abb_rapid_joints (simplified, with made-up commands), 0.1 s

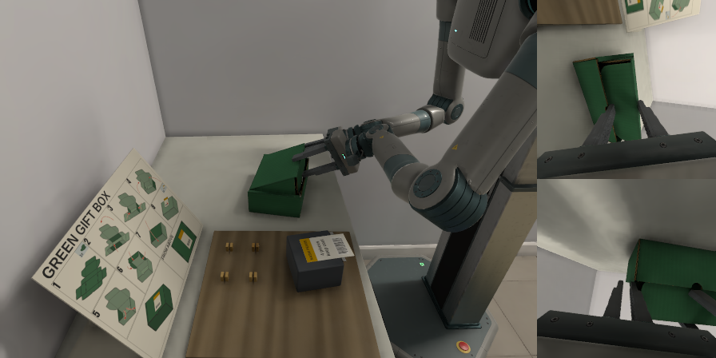R joints -14 4 -27 108 -58 -43 62, 530 -141 96, 92 -15 -35, 17 99 1, 16. L joints 39 28 -95 114 -23 -68 -1, 527 -13 119, 78 -35 -51, 51 -11 85, 53. Torso joints 927. Base. Camera 635 897 689, 0 -83 -56, -100 1 -1
T_ROB_R: MoveAbsJ [-14.4,4.4,-27.0,108.0,-57.7,-42.8,61.5], v10, fine, tool0;
T_ROB_R: g_MoveTo 16.1;
T_ROB_L: MoveAbsJ [38.5,27.7,-95.1,114.0,-22.7,-67.8,-0.8], v10, fine, tool0;
T_ROB_L: g_MoveTo 52.6;
Set_torso [927.3];
Set_base [0.0,0.0,0.0];

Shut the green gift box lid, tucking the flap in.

T_ROB_R: MoveAbsJ [-14.2,4.5,-27.2,107.5,-56.1,-43.7,60.2], v80, fine, tool0;
T_ROB_R: g_MoveTo 16.2;
T_ROB_L: MoveAbsJ [42.5,27.4,-93.8,116.8,-6.4,-70.7,-5.1], v200, fine, tool0;
T_ROB_L: g_MoveTo 52.3;
